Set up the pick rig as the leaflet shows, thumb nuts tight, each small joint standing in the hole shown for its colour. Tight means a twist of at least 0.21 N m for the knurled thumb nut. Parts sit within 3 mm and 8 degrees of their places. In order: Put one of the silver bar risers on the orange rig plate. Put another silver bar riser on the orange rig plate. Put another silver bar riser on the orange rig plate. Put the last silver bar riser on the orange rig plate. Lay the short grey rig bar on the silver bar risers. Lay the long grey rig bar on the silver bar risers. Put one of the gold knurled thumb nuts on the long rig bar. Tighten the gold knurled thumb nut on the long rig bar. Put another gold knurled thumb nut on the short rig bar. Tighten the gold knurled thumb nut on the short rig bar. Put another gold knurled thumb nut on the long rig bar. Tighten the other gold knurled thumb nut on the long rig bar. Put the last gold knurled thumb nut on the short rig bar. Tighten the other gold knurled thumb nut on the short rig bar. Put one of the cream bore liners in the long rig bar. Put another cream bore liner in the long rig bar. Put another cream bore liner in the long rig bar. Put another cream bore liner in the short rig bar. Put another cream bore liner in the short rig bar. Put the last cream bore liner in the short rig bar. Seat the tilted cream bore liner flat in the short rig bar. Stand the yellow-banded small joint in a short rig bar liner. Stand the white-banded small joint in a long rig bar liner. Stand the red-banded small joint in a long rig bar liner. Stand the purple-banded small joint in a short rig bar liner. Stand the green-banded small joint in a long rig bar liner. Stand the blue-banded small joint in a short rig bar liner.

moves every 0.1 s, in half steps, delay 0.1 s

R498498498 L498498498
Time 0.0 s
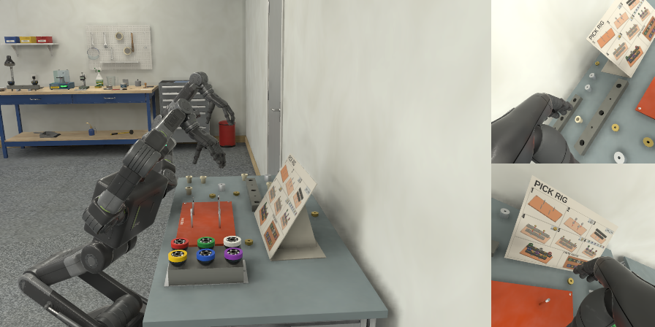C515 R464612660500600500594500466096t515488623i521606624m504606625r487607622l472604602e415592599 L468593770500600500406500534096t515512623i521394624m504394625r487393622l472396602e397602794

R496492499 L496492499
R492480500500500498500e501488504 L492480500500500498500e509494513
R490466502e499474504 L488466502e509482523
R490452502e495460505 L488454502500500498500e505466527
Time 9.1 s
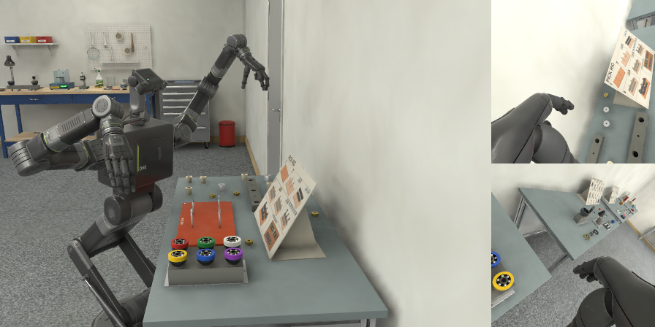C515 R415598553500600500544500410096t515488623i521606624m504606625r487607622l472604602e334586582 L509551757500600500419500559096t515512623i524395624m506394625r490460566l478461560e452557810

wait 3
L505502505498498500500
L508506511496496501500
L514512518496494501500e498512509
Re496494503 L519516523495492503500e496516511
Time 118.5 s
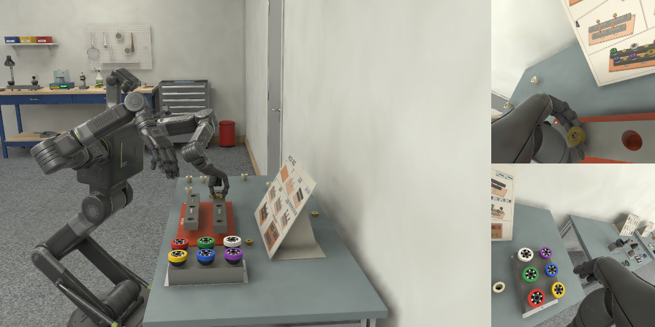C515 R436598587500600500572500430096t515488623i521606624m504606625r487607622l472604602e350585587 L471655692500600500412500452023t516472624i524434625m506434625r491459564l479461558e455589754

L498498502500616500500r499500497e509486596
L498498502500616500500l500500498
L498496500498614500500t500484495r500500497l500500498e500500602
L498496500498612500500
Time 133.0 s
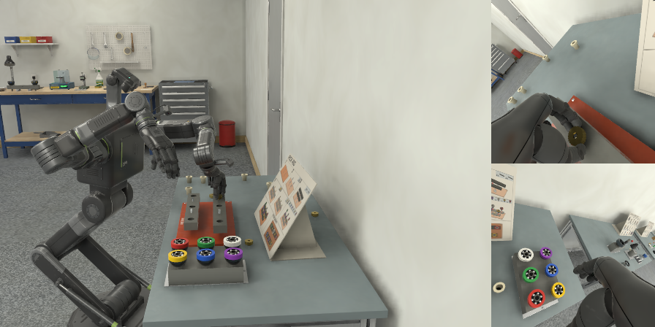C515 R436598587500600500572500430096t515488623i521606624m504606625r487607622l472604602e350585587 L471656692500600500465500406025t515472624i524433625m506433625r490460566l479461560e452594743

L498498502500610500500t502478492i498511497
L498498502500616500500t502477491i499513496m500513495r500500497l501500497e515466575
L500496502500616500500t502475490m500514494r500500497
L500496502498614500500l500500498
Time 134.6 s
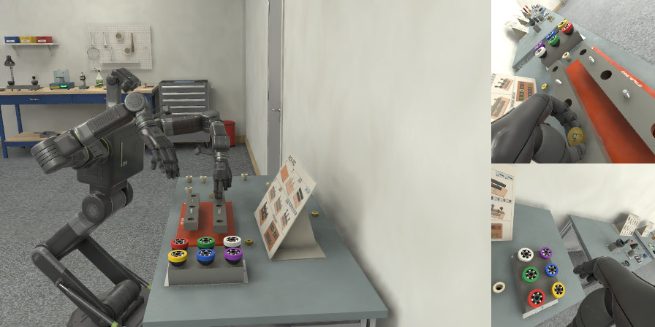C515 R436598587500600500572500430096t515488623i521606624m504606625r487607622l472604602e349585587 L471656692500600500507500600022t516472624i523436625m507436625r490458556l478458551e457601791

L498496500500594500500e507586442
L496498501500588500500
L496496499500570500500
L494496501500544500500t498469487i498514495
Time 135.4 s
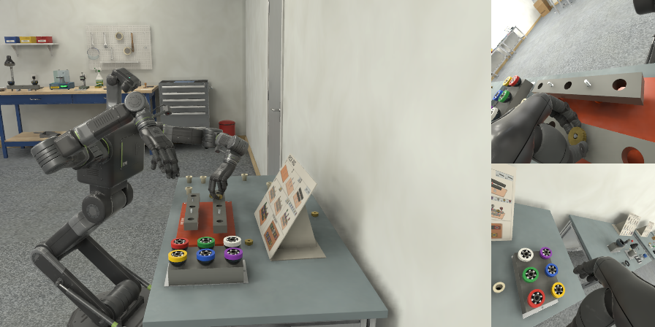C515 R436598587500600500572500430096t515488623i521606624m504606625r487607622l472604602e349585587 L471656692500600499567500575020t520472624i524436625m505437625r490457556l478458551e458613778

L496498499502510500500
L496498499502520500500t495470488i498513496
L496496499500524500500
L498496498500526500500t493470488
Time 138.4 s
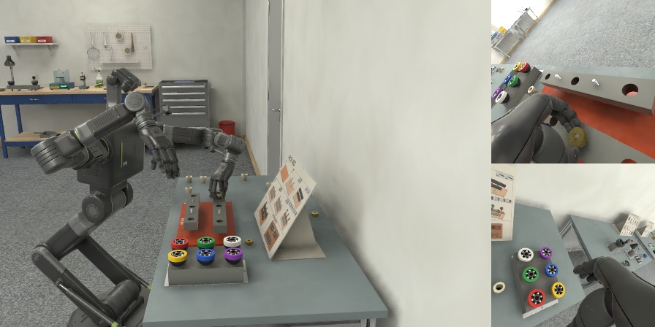C515 R436598587500600500572500430096t515488623i521606624m504606625r487607622l472604602e349585587 L471656692500600501536499593026t505473623i524431625m507434625r490457556l478458551e457612787

L498498500498408500500t511505501m500496500r500502507l501502506
L496498501498414500500t506502502l501501503e496482523
L498496502498416498500m499500501r500500504l500500502e497516507
L498498502500420498500t500497500i500503500m499503500r500501504l500501504e499544486
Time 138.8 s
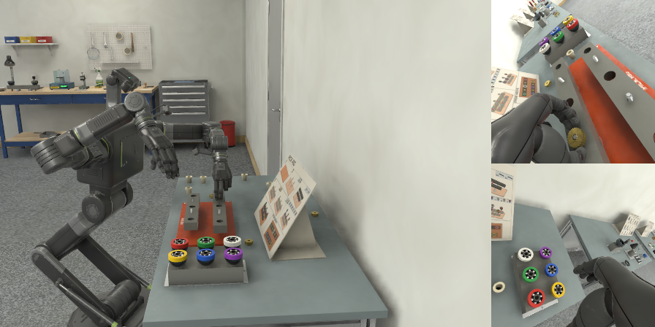C515 R436598587500600500572500430096t515488623i521606624m504606625r487607622l472604602e349585587 L470656692499600501480499598034t515478624i524430625m507429625r490459562l479460556e457608793

L500498502500428500500t500491500i500508500m500509500
L500496502500444500500t500495500i500504501m500504500
L500496502500470500500t501490498i499503499m500503499r500500499l501500500
Lt502478493i498506497m499507496r500500497l501499498
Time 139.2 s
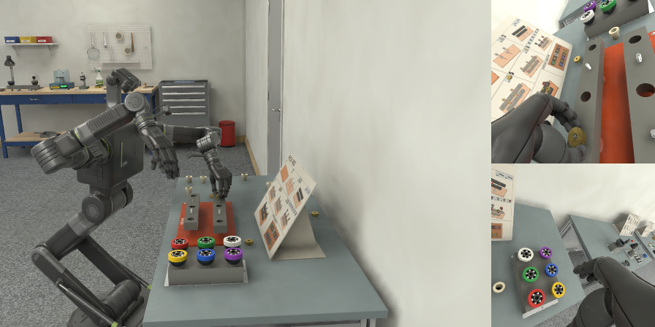C515 R436598587500600500572500430096t515488623i521606624m504606625r487607622l472604602e349585587 L471656692500600500433500574025t515474625i524434626m506433626r490460566l478461559e457614789

L498498502500498500500t504468487i498512495m499513494
Lr500500497l501500497
Lt505469488i498514496m500514495r500500497l501500498
L500496500500504498500m500514494l500500498
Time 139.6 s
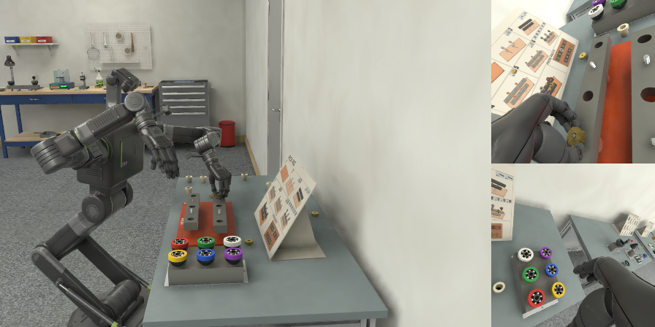C515 R436598587500600500572500430096t515488623i521606624m504606625r487607622l472604602e349585587 L470656692499600500432499573021t514471624i524435624m505434624r490460563l479460557e457614789

L500496500500514500500r500500497l500500498
L500496502500530500500l500500498
L500498500500558500500e496490521
L498498500500582500500m500513495r500499498l500499498
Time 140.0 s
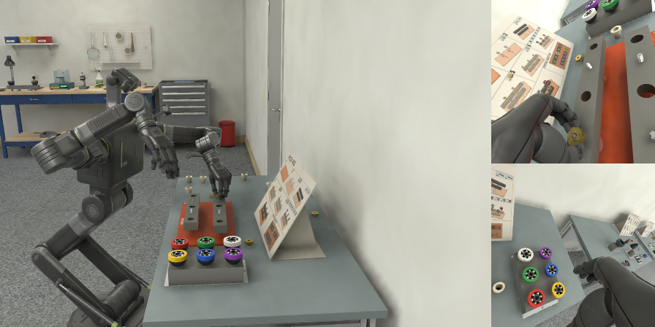C515 R436598587500600500572500430096t515488623i521606624m504606625r487607622l472604602e349585587 L470656692500600501443499582021t516471624i523435625m506435624r490460559l479460554e456613792

L498496500498590500500
L496496499498590502500t497470488r500499498l500499498
L496496499498592502500
L494496499498598500500t491471488i499516495m501509496r499499499l500499499
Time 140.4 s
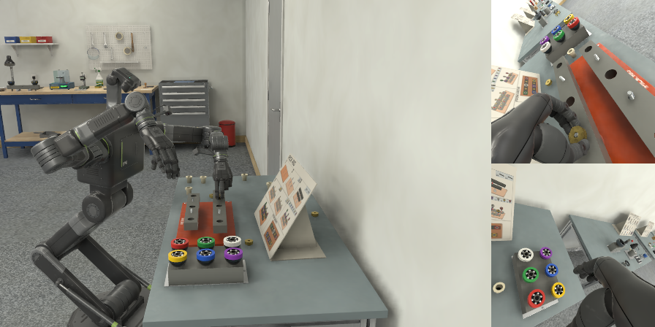C515 R436598587500600500572500430096t515488623i521606624m504606625r487607622l472604602e349585587 L471656692500600501494499600019t524470624i523434625m505437624r490459558l479459552e456613792

L500498502500474498500
Lt488472488i499512496m501511495r499499499
R501498504 L507496505
Lt491472488i498508497m499515495r500498499
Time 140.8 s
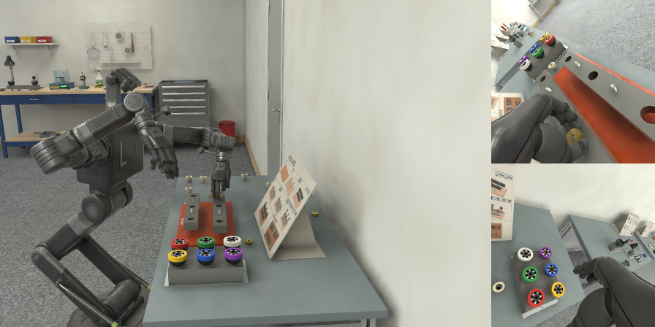C515 R435598587500600500572500430096t515488623i521606624m504606625r487607622l472604602e349585587 L469656692500600502501498600018t519469624i524439624m507433625r490458556l478458551e456614791

hold
L502500500500500500500
L502500502
hold
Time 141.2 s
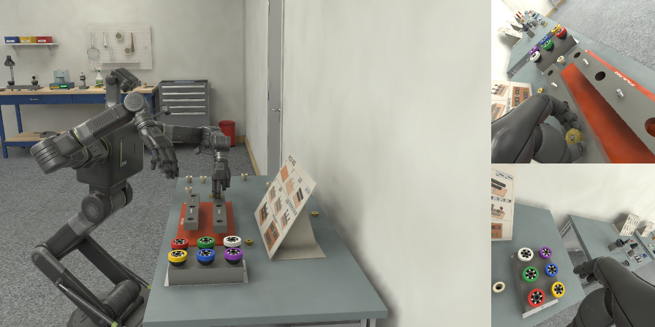C515 R435598587500600500572500430096t515488623i521606624m504606625r487607622l472604602e349585587 L469656692500600501500499600018t517470624i523439624m506434625r490457556l478458551e456614791

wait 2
Lt496485495i500503499m500508497
Lt501500500i500500501m500501500
Lt500501500i500499500m500499500
Lt499501500i500498500m500498500
Lt498501499i500498499m500497500
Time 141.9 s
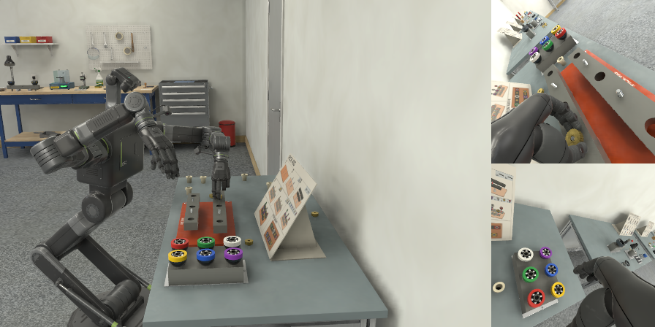C515 R436598587500600500572500430096t515488623i521606624m504606625r487607622l472604602e349585587 L469656692500600501500499600022t518472624i523438624m506432625r490457556l478458551e456614791

Lt498501500i500497500m500497500
Lt498506500i500492501m500495500r500502504l500501501
Lt497507500i500489501m500497500r500501503l501502505
Li500493501m500499500r500502507l500501504
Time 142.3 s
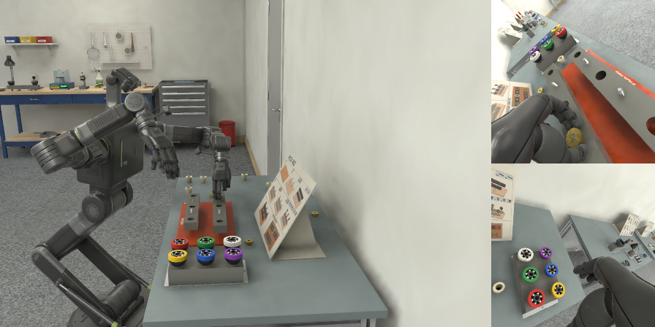C515 R436598587500600500572500430096t515488623i521606624m504606625r487607622l472604602e349585587 L470656692500600501500499600029t517475624i523434624m506429625r490457556l478459551e456614791

Lt499501500i500498500r500500504l500501503
Lr500500504l500500502
Lr500500502
Lr500500502l501500502
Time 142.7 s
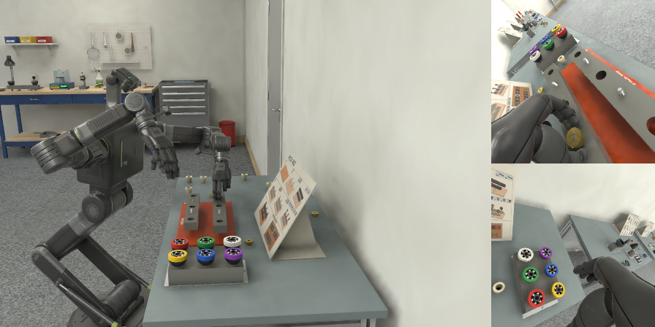C515 R436598587500600500572500430096t515488623i521606624m504606625r487607622l472604602e349585587 L470656692500600501500499600036t515479624i523428625m506428625r490459564l478460557e456614791

hold
Lr500500501l500500502
L500492502r500501501
L505484503498498498500l500500501
L507468505496496499500t500505500i500495500m500495500r500501501
L504450509498494498500
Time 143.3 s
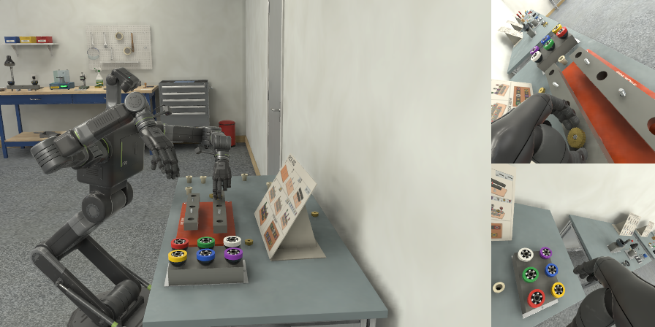C515 R436598587500600500572500430096t515488623i521606624m504606625r487607622l472604602e349585587 L470655692500600501499499600036t515479624i523428625m506428625r490459565l478460559e456613791

L496446529500490500500
L488458564500484500500
L488476592500478500500
L487490607500476500500e461488602
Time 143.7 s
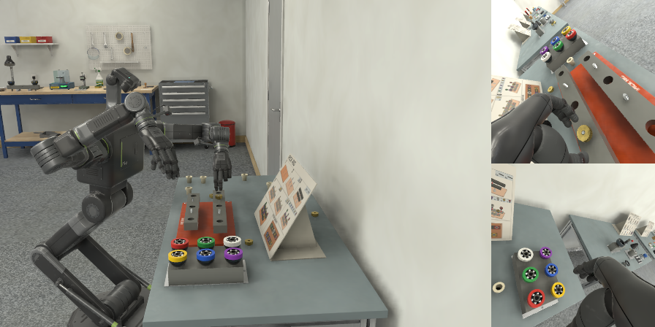C515 R436599587500600501572500430096t515488623i521606624m504606625r487607622l472604602e349585587 L470646698500600500492500600046t515483624i523423625m506423625r490460566l478460559e455609798

L485498607500476502500e453490601
L484502605500476502500
L482506605500476500500
L482516604500478500500
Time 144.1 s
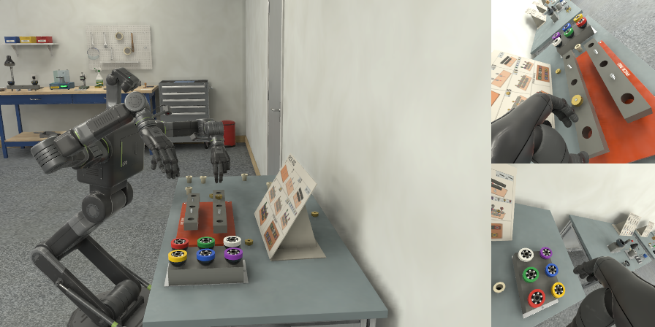C515 R436598587500600500572500430096t515488623i521606624m504606625r487607622l472604602e349585587 L467645720500600500474501597046t515484624i523423625m506423625r490460566l478460559e445607819

L481530600500478500500
L479546588502478502500
L480554573502478502500
L483554550500482500500
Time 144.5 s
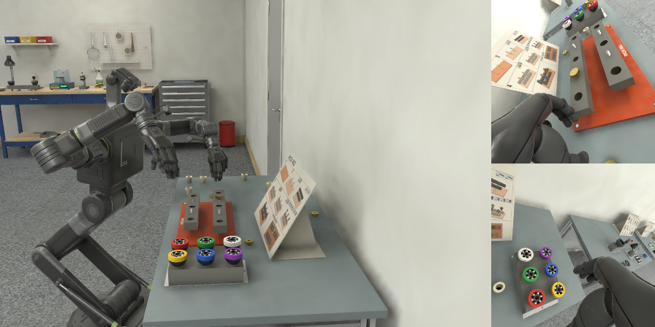C515 R436598587500600500572500430096t515488623i521606624m504606625r487607622l472604602e349585587 L463653742500600500457500590046t515484624i523423625m506423625r490460566l478460559e427609839

L486546533500486500500
L491532518500492500500
L496518509500496500500
hold
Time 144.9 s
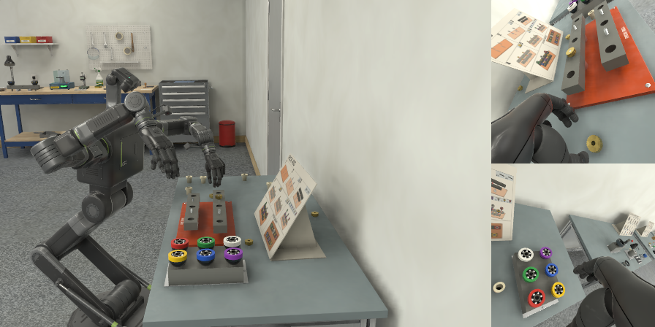C515 R436598587500600500572500430096t515488623i521606624m504606625r487607622l472604602e349585587 L461661748500600500450500586046t515484624i523423625m506423625r490460566l478460559e422610842

hold
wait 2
L500500500
hold
L500500498
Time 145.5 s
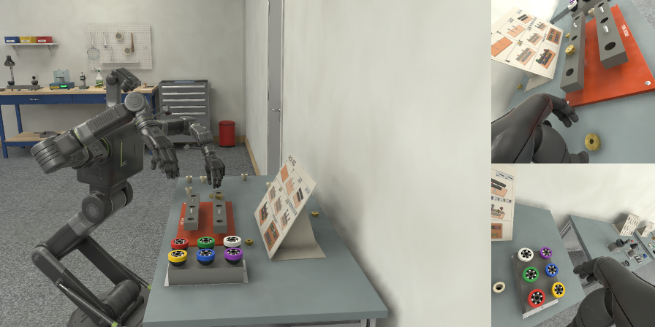C515 R436598587500600500572500430096t515488623i521606624m504606625r487607622l472604602e349585587 L461662748501600500449501586046t515484624i523423625m506423625r490460566l478460559e421610842

hold
hold
hold
L498504502
L496512503
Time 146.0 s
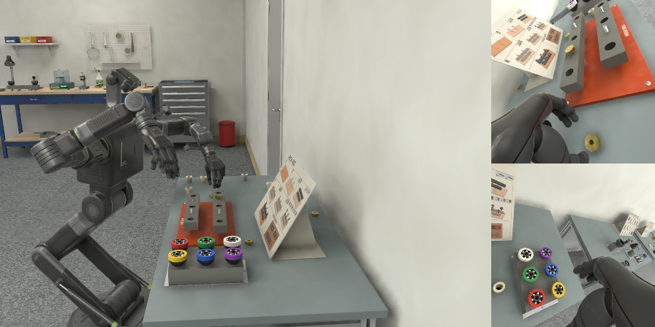C515 R436598587500600500572500430096t515488623i521606624m504606625r487607622l472604602e349585587 L461662747501600500449501586046t515484624i523423625m506423625r490460566l478460559e422610842

L494526501500500502500
L494536501
L496542501
L498542500t500496500i500502500m500503500
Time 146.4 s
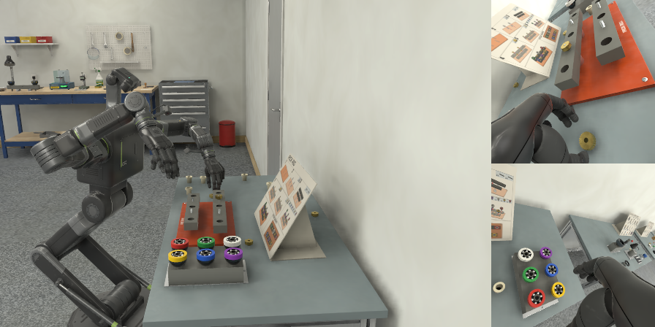C515 R436598587500600500572500430096t515488623i521606624m504606625r487607622l472604602e349585587 L460668748500600500449500586046t515484624i523423625m506423625r490460566l478460559e422612842

L498532500t500490500i500507500m500508500
L498518502t500487500i500511500m500512500
L500508502t500488500i500511500m500512500
Lt500497500i500510500m500505500
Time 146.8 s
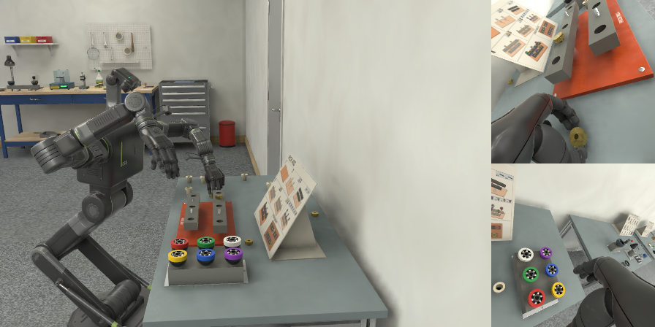C515 R436598587500600500572500430096t515488623i521606624m504606625r487607622l472604602e349585587 L460674748500600500449500586031t515475624i523429625m506430625r490460566l478460559e422613842

Li500499500m500501499
L498500500t501493497i500500499m500503498r500500499
Lt501485496i499503499m500505498r500500497l501500498
Lt502482495i499507498m500507497
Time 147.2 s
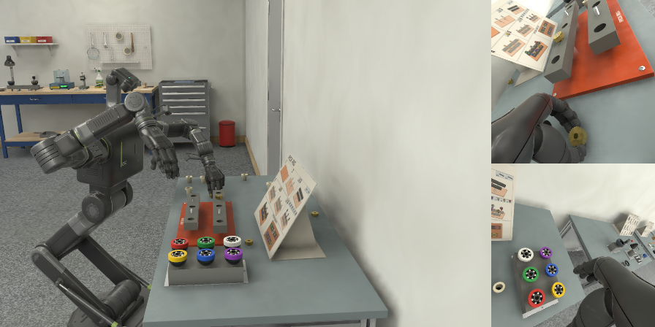C515 R436598587500600500572500430096t515488623i521606624m504606625r487607622l472604602e349585587 L460674748500600500449500586024t515472624i524432625m506434625r490460565l478460559e422614842

L500496500t501485496m500508497r500500497l501499497
L500488500t501485496i499508498m500509497r500500497
L500478500502498500500l500500498e502488502
L498468500502492498500r500500497l500500498e500484502
